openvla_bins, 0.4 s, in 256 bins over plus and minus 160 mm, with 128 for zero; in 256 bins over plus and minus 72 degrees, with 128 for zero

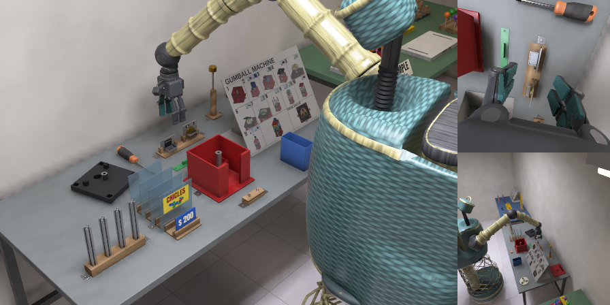R -202 -135 2097, 1 84 55, -64 -41 65, 70. Base. Camera 1191, 0 -83 -55

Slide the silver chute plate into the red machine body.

115 157 139 128 120 122 159 128 128 128
